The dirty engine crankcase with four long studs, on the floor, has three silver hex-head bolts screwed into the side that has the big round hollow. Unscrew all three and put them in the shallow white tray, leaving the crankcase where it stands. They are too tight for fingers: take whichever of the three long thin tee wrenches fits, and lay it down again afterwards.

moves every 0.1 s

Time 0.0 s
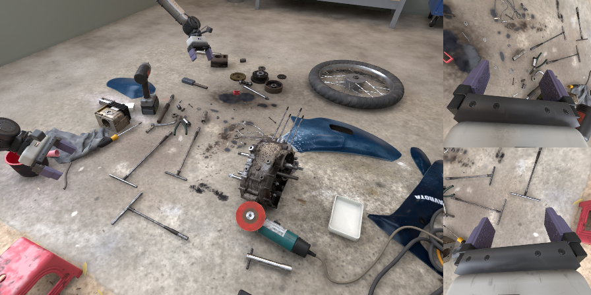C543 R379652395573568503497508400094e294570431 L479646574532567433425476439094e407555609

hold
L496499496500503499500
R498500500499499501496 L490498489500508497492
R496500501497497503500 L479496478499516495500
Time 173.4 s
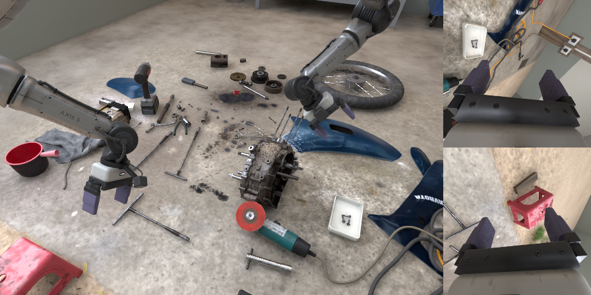C543 R427642346473578443466437430094e385545365 L598632417576558471559419494094e620560468

R493481477487499507500
R497490488493500504500
hold
R500500499499500500500
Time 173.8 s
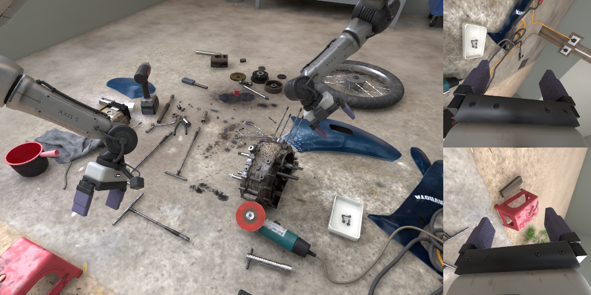C543 R426638342469571437469430436094e385545364 L598632417576558471559419494094e620560468

hold
hold
hold
hold
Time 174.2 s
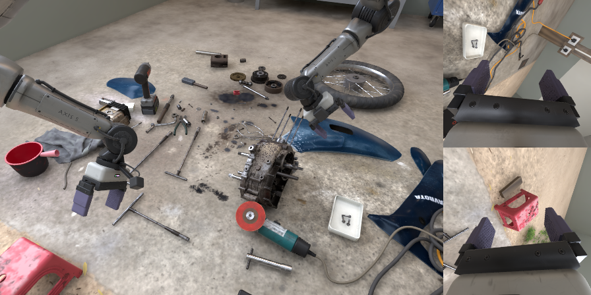C543 R426638342470571436469429436094e385545364 L598632417576558471559419494094e620560468

hold
hold
hold
hold
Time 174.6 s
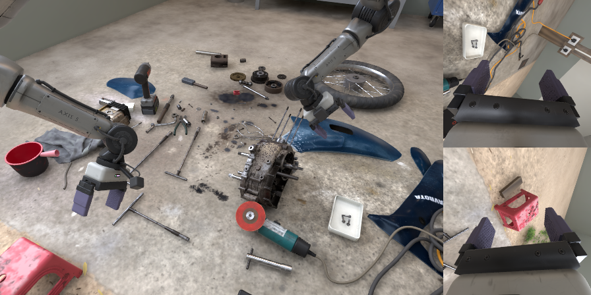C543 R426638342470571436469429436094e385545364 L598632417576558471559419494094e620560468

done
